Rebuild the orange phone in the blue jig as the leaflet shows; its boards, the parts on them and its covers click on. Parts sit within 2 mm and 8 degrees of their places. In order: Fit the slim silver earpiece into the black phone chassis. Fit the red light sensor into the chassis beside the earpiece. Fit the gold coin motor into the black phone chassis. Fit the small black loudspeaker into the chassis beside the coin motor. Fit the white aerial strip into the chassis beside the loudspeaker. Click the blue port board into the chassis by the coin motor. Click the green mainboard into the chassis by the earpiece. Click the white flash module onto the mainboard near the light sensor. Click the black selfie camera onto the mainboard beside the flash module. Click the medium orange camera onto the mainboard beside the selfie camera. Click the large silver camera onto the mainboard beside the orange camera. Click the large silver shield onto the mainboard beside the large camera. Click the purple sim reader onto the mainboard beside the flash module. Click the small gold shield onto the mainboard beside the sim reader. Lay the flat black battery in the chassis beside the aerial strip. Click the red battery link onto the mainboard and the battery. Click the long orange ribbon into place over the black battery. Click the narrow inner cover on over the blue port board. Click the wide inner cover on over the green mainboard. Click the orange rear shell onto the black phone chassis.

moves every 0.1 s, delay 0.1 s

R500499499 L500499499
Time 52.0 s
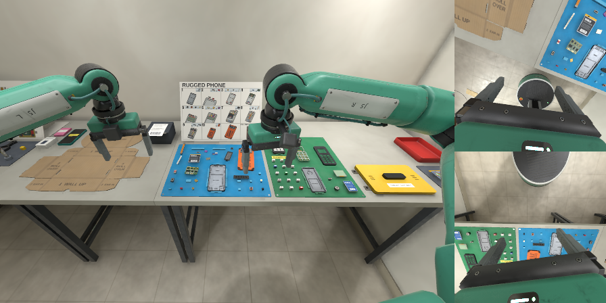C538 R528586338500600499402500481110e619543323 L428588355500600500598500518110e364547288

B503503498
B510510492
B520519485
B530527479
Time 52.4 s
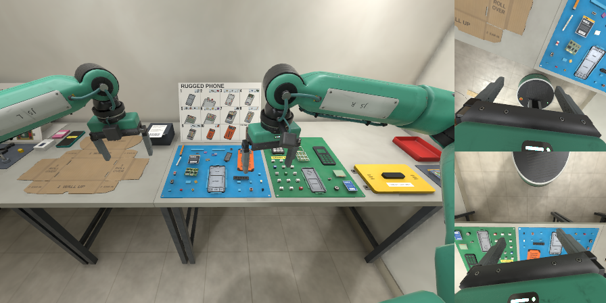C538 R527586339499600500402499481110e618543324 L427587355500600500598500518110e364547287

B538534474
B543539470
B545541468
B544540468
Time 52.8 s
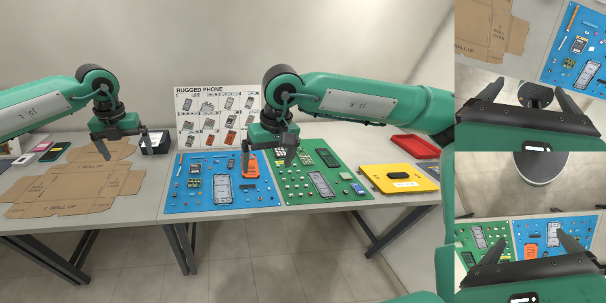C538 R528587339500600499402500481110e620543323 L428588355500600500598500518110e366547284

B541537470
B536533474
B529526480
B519517486
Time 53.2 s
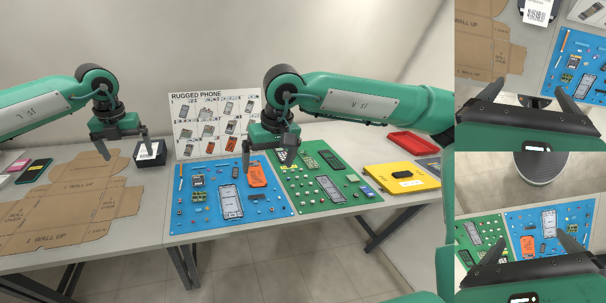C539 R528586338500600499402500481110e620543322 L428588355500600500598500518110e366547285

B509508493
hold
hold
hold
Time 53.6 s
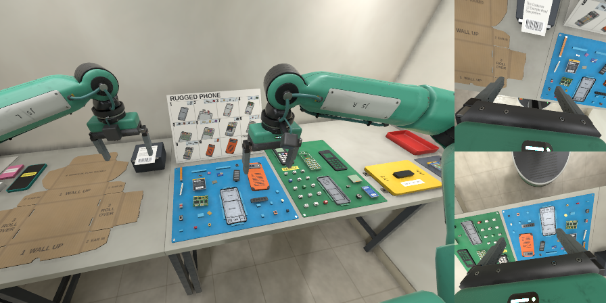C538 R528586338500600499402500481110e618543323 L428587354500600500598500518110e364547288

hold
hold
hold
hold
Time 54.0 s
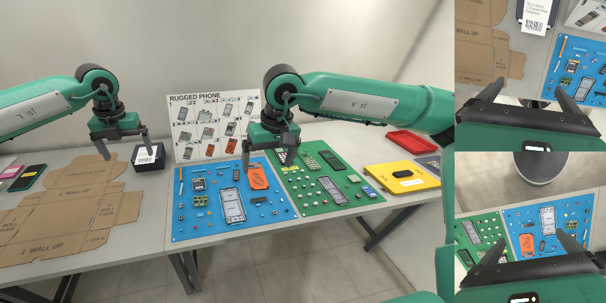C539 R528586338500600499402500481110e619543323 L428588355500600500598500518110e364547288

L498498492
L494498486
L488497478
L484496469
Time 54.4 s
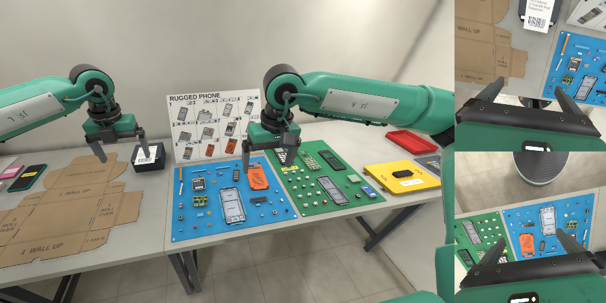C539 R528586338500600499402500481110e618543323 L425588350500600500598500518110e360548283

L482495461
L480494458
L479494457
L479494457
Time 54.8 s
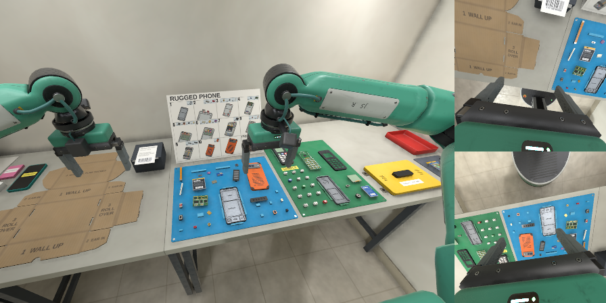C538 R528586338500600499402500481110e619543324 L416586333500600501598500518110e350549269

L479495456e481500459
L479495457
L481494460
L484495466
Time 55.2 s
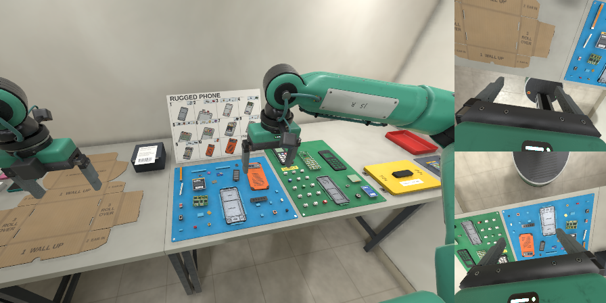C538 R528586338500600499402500481110e619543324 L408584317500600501598500518110e344549255

L489496475
L493498483
L496499491
hold
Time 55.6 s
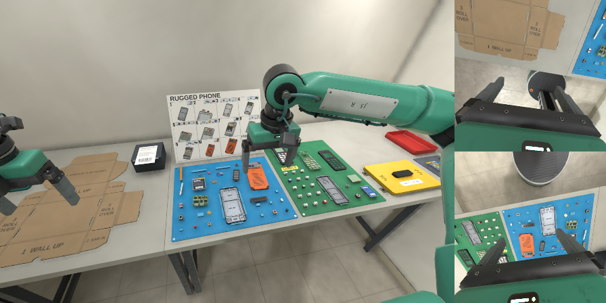C538 R528586339500600499402500481110e619543324 L403583307500600500598500518110e340551242

hold
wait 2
L501498499
L502498498
hold
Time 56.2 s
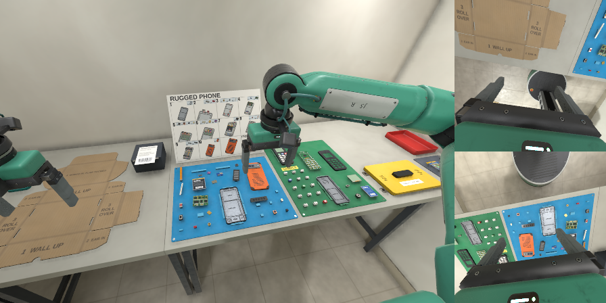C538 R528586338500600499402500481110e619543324 L403583307500600500598500518110e340551242

hold
hold
R499499501500500500460
R496499503500500500460
R488500508500500500460
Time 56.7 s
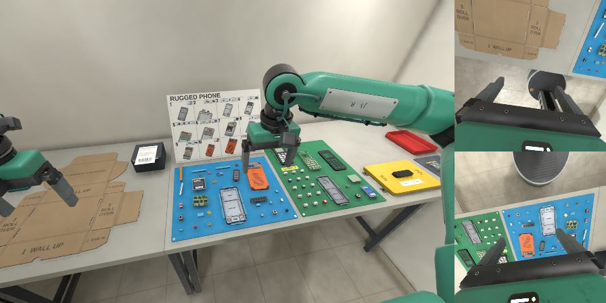C538 R528586339500600499402500481106e618543324 L403583307500600500598500518110e340551242

R479500515500500500460
R470502522500500500460
R464506527501501500460
R461514529501501500460 L500499499
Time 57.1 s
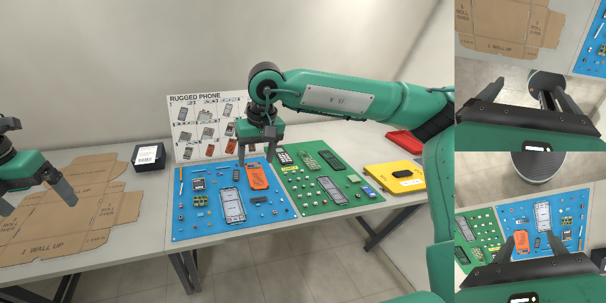C538 R517587347500600499402500481070e605543332 L403583307500600500598500518110e340551242

R461522529e461506518
R461532530501500501475
R461539530
R460545530
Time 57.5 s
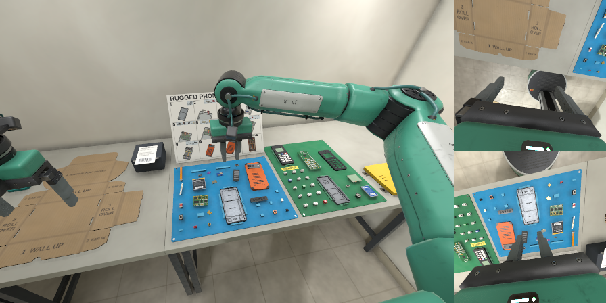C538 R500599361500600499402500482028e587548340 L403583307500600500598500518110e340551242

R460547530501501501500
R461547529
R463544528
R469539524
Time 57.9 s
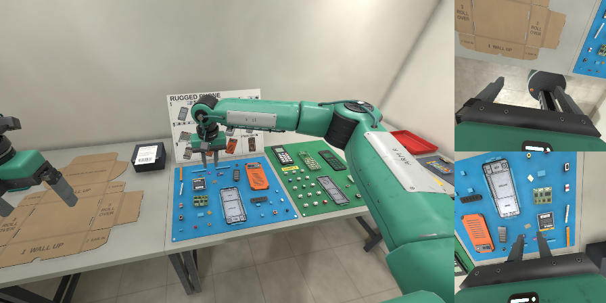C538 R482619374500600499401500483028e567559344 L403583307500600500598500518110e341551242

R476532519
R486522511
R494513505
R499506501
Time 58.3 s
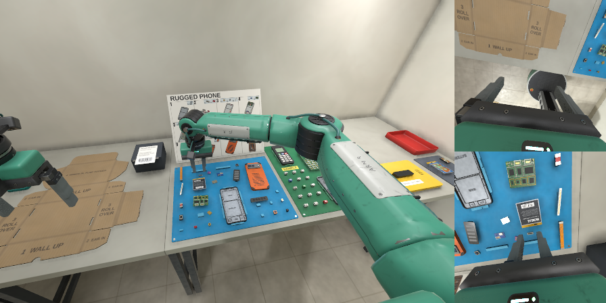C538 R473632381500600499401500483028e558565344 L403583307500600500598500518110e341551242

hold
R501499500
hold
hold
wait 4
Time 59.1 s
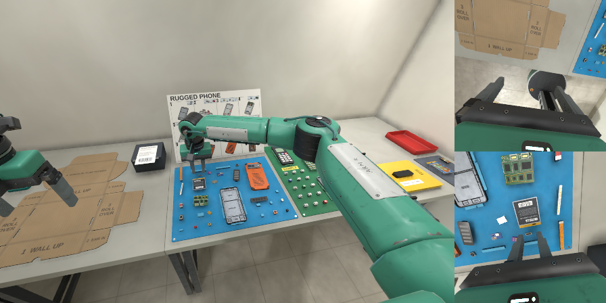C538 R473633381500600500401500483028e558566344 L403583307500600500598500518110e341551242

R502498499
hold
R502498499
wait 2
R502501500
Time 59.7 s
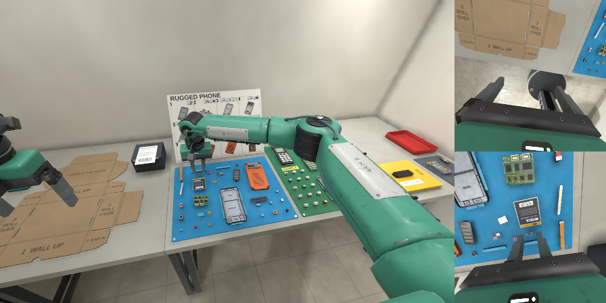C538 R473633381500600500401500483028e558566344 L403583307500600500598500518110e341551242

R504504501
R504507502499501500500
R503508501
R501507499
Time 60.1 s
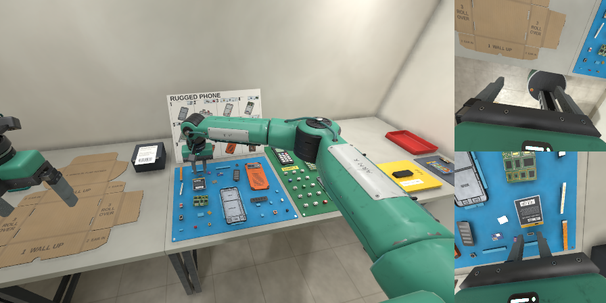C538 R474635382500600499401500484028e558567344 L403583307500600500598500518110e341551242

R501505499
hold
hold
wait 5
R501501499500500500493
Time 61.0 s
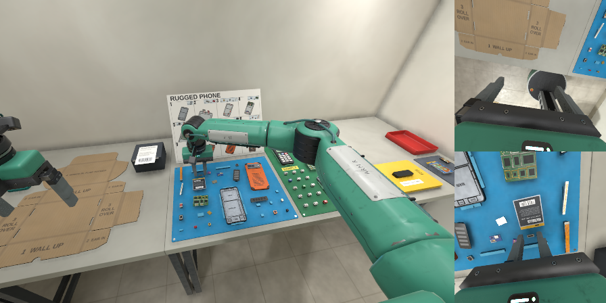C538 R474637382500600499401500484028e558568344 L403583307500600500598500518110e341551242

R501502499
R501503499
R501504500
R501503500
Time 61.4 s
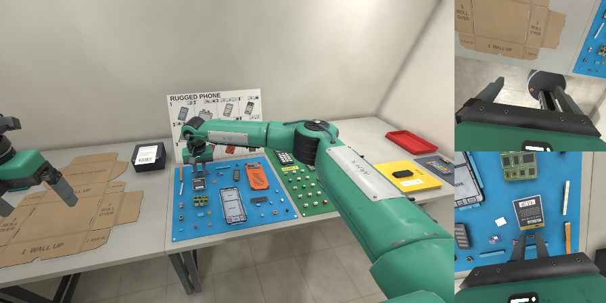C538 R474639382500600499401500484021e558569344 L403583307500600500598500518110e341551242

R501502499
hold
hold
R501499500500499500492
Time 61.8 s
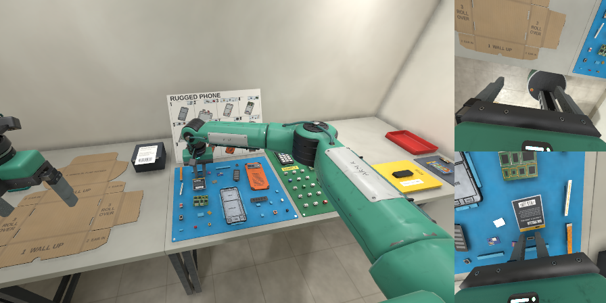C538 R474640382500600499401500484021e558569344 L403583307500600500598500518110e341551242

hold
hold
hold
R501498499501500500497
hold
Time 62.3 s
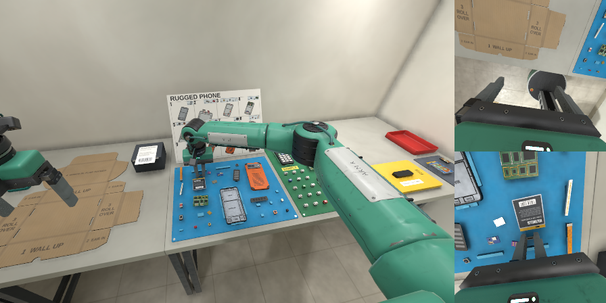C538 R474640382500600499401500483015e557569344 L403583307500600500598500518110e341551242

R501499499
hold
hold
R501496499
R503493497
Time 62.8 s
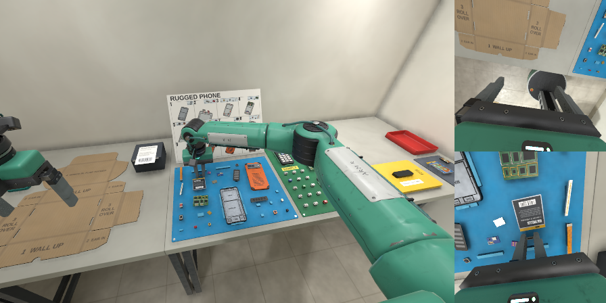C538 R474640382500600499401500483015e557569344 L403583307500600500598500518110e341551242

R511490492
R520489486
R530491479
R538495473499499500500
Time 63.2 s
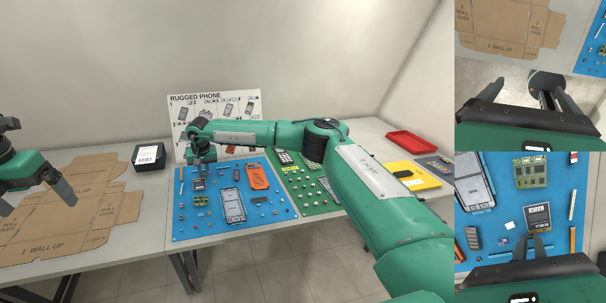C538 R480636378500600500401500483015e564567344 L403583307500600500598500518110e341551242

R543498470
R542500471500499500500e543496493
R533503476500499500500e534496493
R523505483e523502494
